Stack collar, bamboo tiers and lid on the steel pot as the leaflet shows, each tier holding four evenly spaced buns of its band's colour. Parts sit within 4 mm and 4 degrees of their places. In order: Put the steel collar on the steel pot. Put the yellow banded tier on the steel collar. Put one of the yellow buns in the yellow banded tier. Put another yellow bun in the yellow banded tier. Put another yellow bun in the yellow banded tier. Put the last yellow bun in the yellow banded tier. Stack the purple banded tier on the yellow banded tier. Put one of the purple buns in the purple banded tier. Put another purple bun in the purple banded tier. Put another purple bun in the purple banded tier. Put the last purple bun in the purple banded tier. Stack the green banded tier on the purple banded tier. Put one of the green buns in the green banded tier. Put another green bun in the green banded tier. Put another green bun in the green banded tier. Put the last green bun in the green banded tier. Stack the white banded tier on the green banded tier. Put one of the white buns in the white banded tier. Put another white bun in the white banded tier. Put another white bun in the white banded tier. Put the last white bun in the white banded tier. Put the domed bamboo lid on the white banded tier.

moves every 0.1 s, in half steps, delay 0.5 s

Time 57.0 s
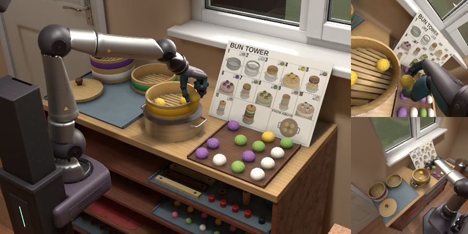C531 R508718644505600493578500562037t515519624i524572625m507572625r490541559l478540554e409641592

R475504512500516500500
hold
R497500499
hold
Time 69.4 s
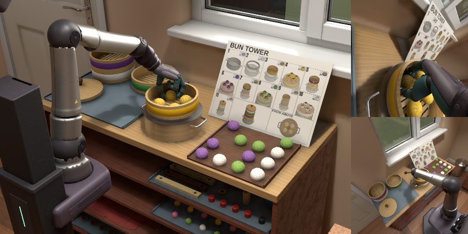C531 R486733676502600491599500516042t515517624i524575625m507575625r490541559l479541553e412643608

R438460577503470501500
R431474593503468501500l500499501
R426486605503466501500
R425494610503464501500
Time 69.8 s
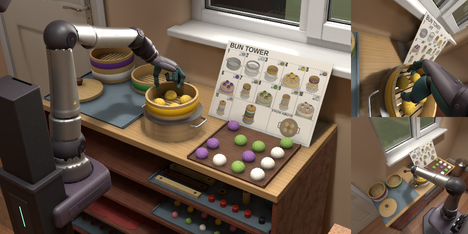C531 R485724677502600492598500519060t515509624i524584625m507584625r490540564l478541556e410642603

R424500616503462501500l501500501
R424502616503462501500l501500501
R422504617504464502500e517518562
R422506617504464502500l500499501
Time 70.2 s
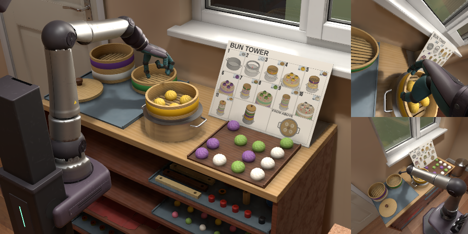C531 R473716690503600494593500537061t515509624i523585625m507584625r490540566l478540558e409642603

R424508616504462502500
R424510616504462502500
R422510617504462502500
R422512617502462503500
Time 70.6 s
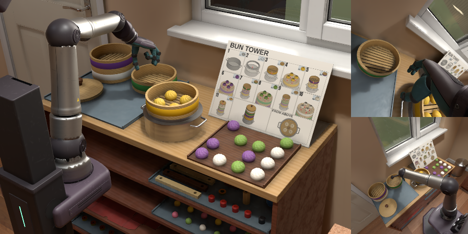C531 R460716710503600495583500556061t515509624i523585625m507584625r490540566l479540559e411644611

R423514614501462502500
R424514613503462501500
R422516612504462502500
R424516608504464502500
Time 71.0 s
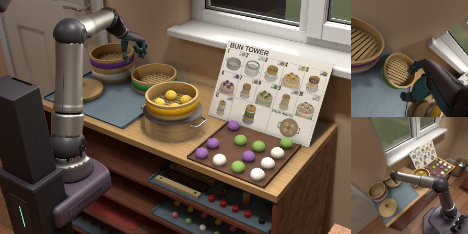C531 R447718731503600497568500573061t515509624i523585625m507584625r490540566l479539560e413648622

R428516604502466503500
R433516596502468503500
R441514585502470503500
R452512569504476502500
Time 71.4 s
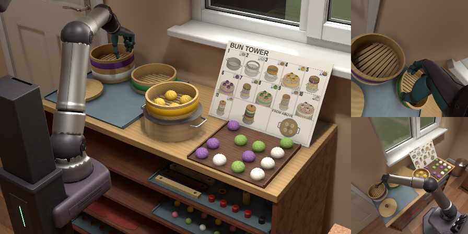C531 R434720751502600498550500586061t515509624i523585625m507584625r490540566l479539560e415655636

R469506543504484502500
hold
hold
R501498497
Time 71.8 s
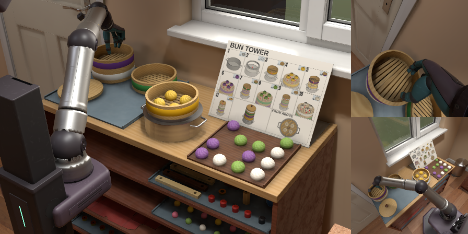C531 R421723769501600499532501595061t515509624i523585625m507584625r490540566l479539560e416668651

R501500497500500500500
hold
R501498497
hold
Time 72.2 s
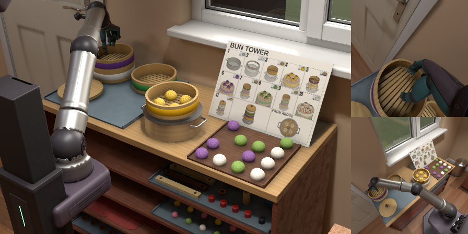C531 R416725777500600500523500597061t515509624i523585625m507584625r490540566l479539560e415677660

Rt500499500i500502500
Rt500488500i500514497m499508499r500500506l500500501
Rt500472495i499528492m499520496r498507527l500500515
Rt500462486i498536486m498536488r496544547l497521540
Rt501468484i498531484m498535485r496583534l491560539
Rt499482487m498523489r499575513l490583508
Rt500493494m499512493r499549491l492562488
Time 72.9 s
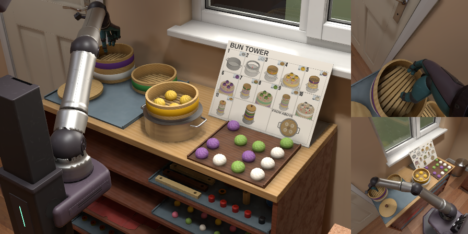C531 R416725777500600500523500597061t515509624i523585625m507584625r490540566l479539560e415678660

Rt500497497r501519491l499528483
Rt500498498i500501500r500509495l501508492
R501506497t500505504i500496504m500495504r500498503l503500500
R504518495t500505504m500495504r500496504
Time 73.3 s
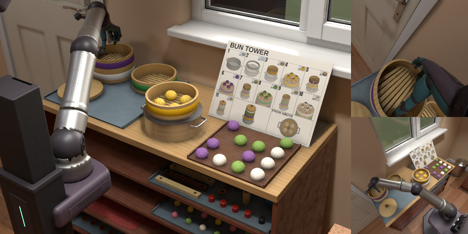C531 R416725777500600500523500597096t515476617i522617615m505612618r490561607l478546590e415678660

R504536495t500504504i500495504m500495504r500495504
R505552497t500501500i500499500m500501500r500497502
R502558496t500502501i500499501m500500499
R501552497t500501501i500501500m500501500
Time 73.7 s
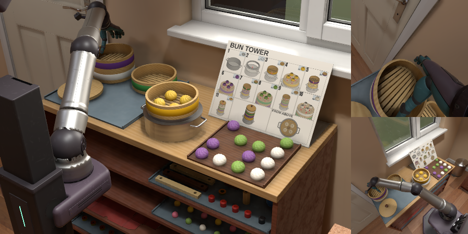C531 R416725777500600500523500597096t515464607i521629607m504630609r488630605l469621588e415678660

R500534496t500501501i500499501m500498501
Rt500501501i500498501
R501506497t500499499i500499500m500499500
Rt500502501i500499501
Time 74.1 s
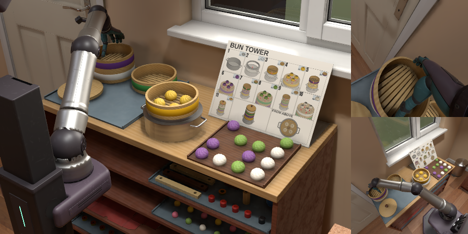C531 R417729776500600500523500597096t515469611i521625611m504625613r488625609l471620589e415677660

Rt500499500m500500501
Rt500501501i500501500m500500501
Rt500502502i500499500m500499501
Rt500499499i500500501
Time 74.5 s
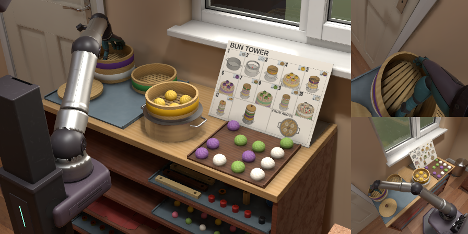C531 R417738776500600500523500597096t515470612i521624612m504624613r488624610l471620589e416678660

R498496497t500499499
hold
hold
R501496497
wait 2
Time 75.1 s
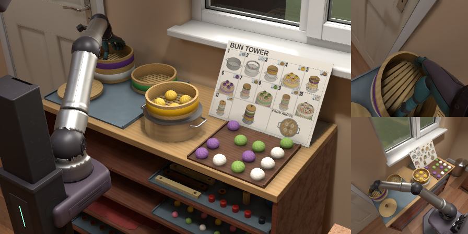C531 R417738776500600500523500597096t515471614i521623612m504624614r488624610l471620589e416678660

hold
Rt500496497i500506494m500506495r500506495l498505494
R501496497t500494495m500507494r500507494
hold
Rt500496496
Rt500494494m500504497
Rt501493493m500505497r499503498
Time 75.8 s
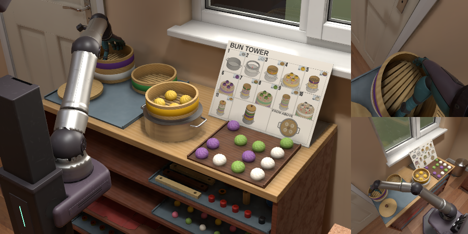C531 R417737776500600500523500597096t515470612i521624613m504624614r488624610l471620589e416678660

Rt501492493
R501494497t501492493m500506497
R501490497t501491492m499507496r499504498
R501482497
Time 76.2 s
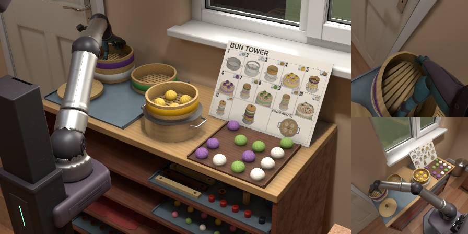C531 R417738776500600500523500597096t515468610i521629607m504627610r488629605l469625583e416678660

R500470496t502490491m499508496r499505497
R500458493500502500500t502489490m500508495
R513452474499510498500t502488490m500508495
R530452453500518500500t502487489m500509494r499505496
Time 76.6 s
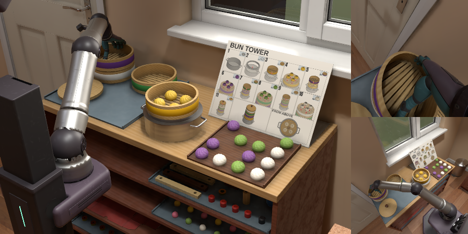C531 R417737776500600500523500597096t514468609i521630607m504627610r488629605l469625583e416678660

R550452423500528500500r498506496
R562454404500536500500t503486488
R569456391500542500500t503485487m499510493r498506495e498420413
R575460385500546500500t503484486r498507495
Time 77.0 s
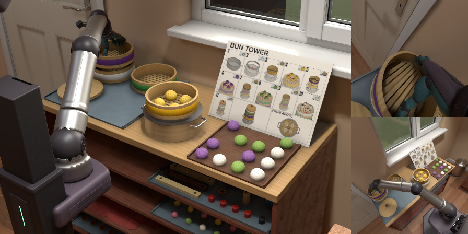C531 R417733776500600500524500597096t514468609i521630607m504628610r488629606l469625583e416677659

R577462382499548498500m499511493
R576464380499548498500t504483485r498508494
R575464378499548498500t504482484m499512492
R576466380498548501500t504482483
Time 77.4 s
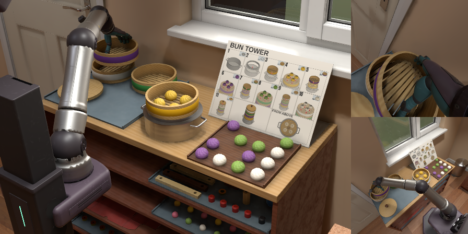C531 R425725764500600500539500592096t514468609i521630607m504628610r488629606l469625583e415666650

R576468380498548501500t504481482m499513492r498509494
R576470380498550501500t504480481m500513491r498509493
R576470380499550498500t504480480
R578470379499550498500t504479479r498510493
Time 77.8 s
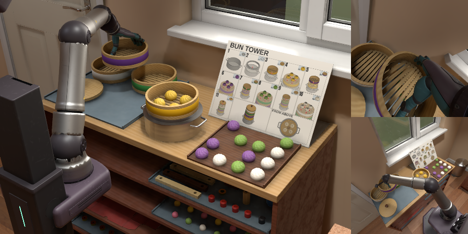C531 R438719744500600501563499577096t514468610i521630607m504628610r488629606l469625583e414654635

R578474379499548498500t504479478m499514490
R577480377498548501500r497510492
R577486377498548501500t504478478r497511492
R579490376498550501500t505478478m499515489r497511491
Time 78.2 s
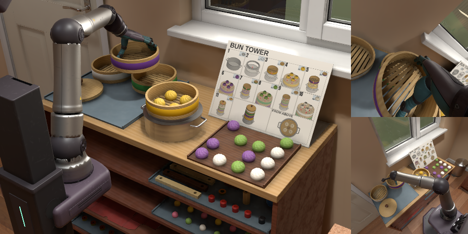C531 R451714724500600501583500556096t515468610i521630607m504628610r488629606l469625583e411647622

R578494379500548500500t505478478
R578496379500548500500t505478477r497512491
R576498380499546498500t505477476m499516488r496512490
R572500385497544499500
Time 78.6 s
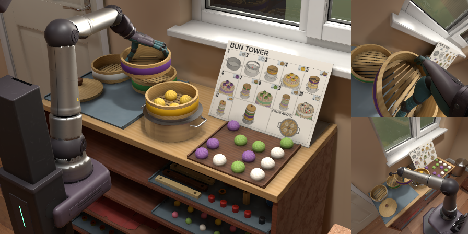C531 R464711704500600500595500530096t514468609i521630607m504628610r488629606l469625583e409644611

R562500400498538501500
R552500417500532500500t506477475m499516487r496513490
R532500447500520500500m499517487
Rt506476475r496513489
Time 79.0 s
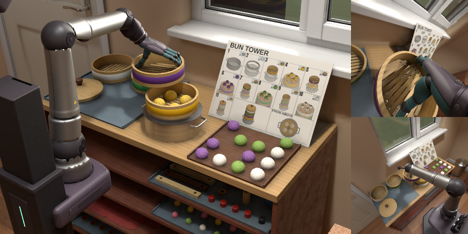C531 R477710683500600501600500502096t515468610i521630607m504628610r488629606l469625583e409642603

R504498491t507476475m499517487r496513489
hold
Rr496514489
Rt507476474m499518487
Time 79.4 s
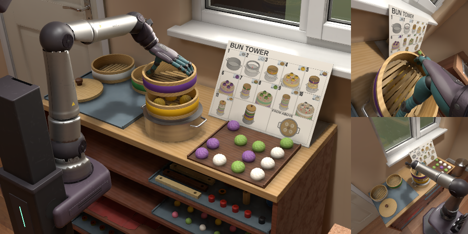C531 R488710667500600500598500480096t514468610i521630607m504629609r488629605l469625583e408642600

R499506498t508476474
R497520499497502499500r496514488
R496534498496502500500m500518486
R497540499t508475473r496514488
R499536498
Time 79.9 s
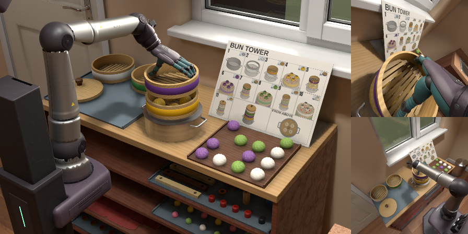C531 R489710665500600500597500477096t514468610i521630607m504629609r488629605l469625583e408641599

R499526498t509475473
R499514498r495515488
R498506497
Rt509475472
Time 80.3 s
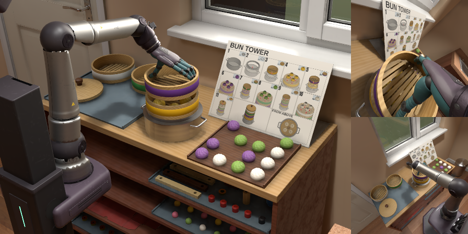C531 R488713665500600499597500477096t514469610i521630607m504630609r488630605l469625583e409642600

Rr495515487
hold
R501498497
Rt500495496m500501499r500501499
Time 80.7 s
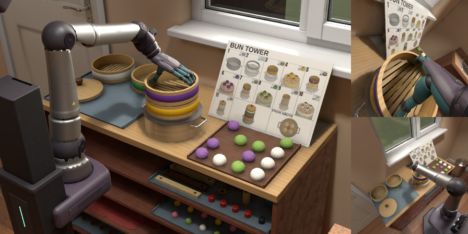C531 R488719665500600498597500476096t515469610i521630607m504630609r488630605l469625583e409642602

Rt500497498i500497503m500499500r499499500
Rt500502503i501492508m501494505r499480508l500494507
Rt497510508i502481514m502491509r500435503l504459522
Rt499517511i502481513m502482513r502419477l508424507
Rt501516509i502488508m501486510r502436453l509424471
Rt504510505i501492504m501487507r503473459l506457457
Rl502489469
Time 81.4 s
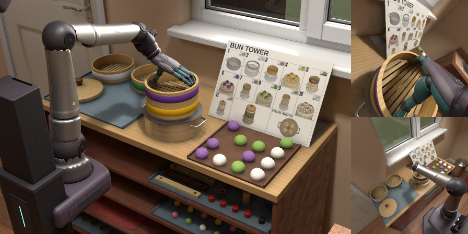C531 R488719665500600498597500477096t515469610i521629608m504628609r488630605l469625583e409642602

Rt501501501m500496502l501499493
Rt498500500r500500498l501500498
Rt498500500l501500498
Rl500500498
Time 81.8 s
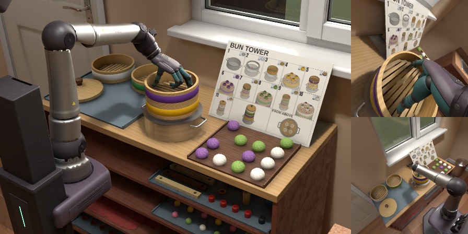C531 R488719665500600498597500477096t514483621i523610622m506613622r489546587l476550592e409642602

Rl500500498
hold
hold
hold
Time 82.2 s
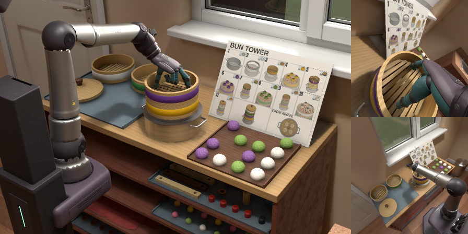C531 R488719665500600498597500477096t517487623i524606624m506606625r490541567l479539563e409642602

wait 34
R499490498t500506501i500495501m500497500
R502478496t500517502i500484502m500488500
R513458483500498500500t500516501i500485501
R528442465497494499500t500513500i500488500m500488500
R547434445497490499500t500504500i500492500m500488500
R562436432497488499500t500505500i500496500m500494500
R574452420498486501500i500497500m500495500
